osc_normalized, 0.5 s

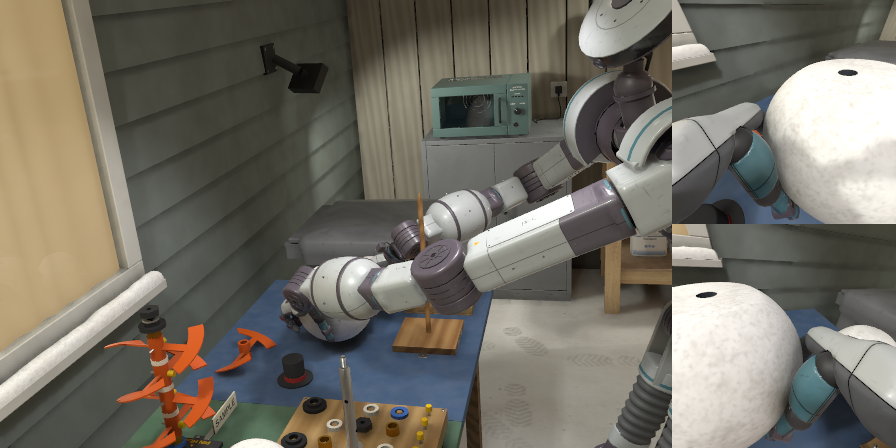R 674 -445 47, 32 30 -90, 65 -76 -2, 104, tips 18 -5 152, 30 120 154, 6 118 154. L 794 -317 48, -29 -33 -90, -77 64 1, 106, tips 12 6 152, 25 -122 153, 6 -117 154. Base. Camera 564 1397 914, 8 -95 -32, -99 -5 -10

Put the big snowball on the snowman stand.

[0.155, -0.027, 0.656, 0.000, 0.000, 0.000, -0.43, -0.048, -0.021, -0.001, -0.018, 0.023, -0.009, 0.000, -0.007, 0.000, 0.151, -0.018, 0.658, 0.000, 0.000, 0.000, -0.51, 0.001, -0.020, 0.004, 0.002, 0.011, -0.001, 0.000, 0.008, 0.000, 0.000, 0.000, 0.000]
